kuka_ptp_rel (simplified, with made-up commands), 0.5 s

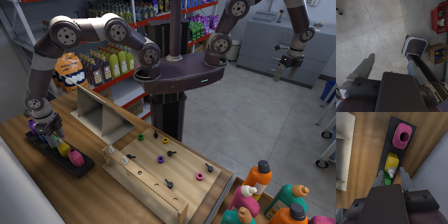R joints 83 47 27 73 1 32 -148, 118 -637 143, 0 1 -100, 90 -43 0, 44. L joints 60 16 23 105 0 36 -60, 238 498 296, 0 0 -100, 0 -100 0, 94. Torso joints 898. Base. Camera 812 -385 762, -72 29 -64, 37 93 1

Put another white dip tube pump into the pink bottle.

R: PTP_REL {A1 -2.73, A2 -9.38, A3 0.50, A4 6.87, A5 -0.02, A6 2.00, A7 2.75}
L: PTP_REL {A1 -0.04, A2 0.03, A3 -0.01, A4 -0.03, A5 -0.02, A6 0.01, A7 0.05}
